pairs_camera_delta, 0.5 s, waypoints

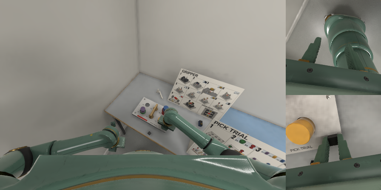R 158 241 698, 0 60 80, 86 40 -30, 19. L -152 307 583, 0 60 80, 100 6 -4, 54. Base. Head 0 53. Camera 737, 0 -60 -80

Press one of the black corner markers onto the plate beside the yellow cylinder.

R: position x=+1 y=-1 z=-1 grip=+16 | L: position x=+0 y=+0 z=+0 | base forward=+0 left=+0 turn_left=+0.0 | head pan=+0.1 tilt=+0.0
